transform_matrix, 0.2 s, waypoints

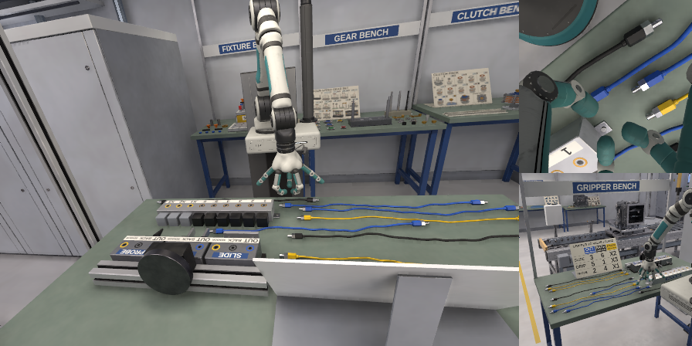R 422 75 69, 0 1 -100, 100 -6 0, 33, tips 0 -24 132, 112 -37 129, 14 20 132, -14 20 132, -113 -37 129. Base. Camera 1152 87 473, -90 -14 -41, -10 99 -11
matrix: 0.061 0.998 0.004 0.422 0.998 -0.061 0.013 0.075 0.013 0.003 -1.000 0.069; gripper: 0.033; thumb: 0.000 -0.024 0.132; index: 0.112 -0.037 0.129; middle: 0.014 0.020 0.132; ring: -0.014 0.020 0.132; little: -0.113 -0.037 0.129
base: 0.000 0.000 0.000

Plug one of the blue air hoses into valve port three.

matrix: 0.061 0.998 0.002 0.422 0.998 -0.061 0.000 0.051 0.000 0.002 -1.000 0.068; gripper: 0.032; index: 0.113 -0.037 0.130; ring: -0.013 0.019 0.132
